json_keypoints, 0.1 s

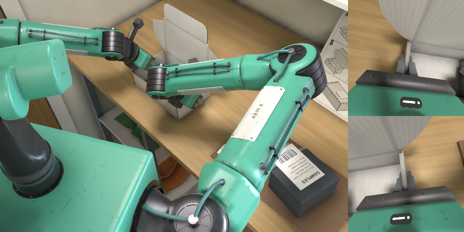R 603 -77 25, 53 -31 -79, -48 -88 2, 9. L 708 105 47, 57 -32 -76, -49 -87 0, 8. Base. Camera -168 -353 909, 59 28 -76, 33 -94 -9
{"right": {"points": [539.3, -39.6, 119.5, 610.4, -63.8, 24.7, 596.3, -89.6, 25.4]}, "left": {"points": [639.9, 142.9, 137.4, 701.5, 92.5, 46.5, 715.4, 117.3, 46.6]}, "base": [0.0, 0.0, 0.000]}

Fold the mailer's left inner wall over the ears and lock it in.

{"right": {"points": [538.9, -37.3, 112.7, 611.8, -64.4, 20.3, 598.4, -88.8, 21.1]}, "left": {"points": [641.8, 143.8, 131.2, 701.9, 92.5, 39.9, 714.5, 115.0, 39.3]}, "base": [0.1, 0.1, 0.000]}
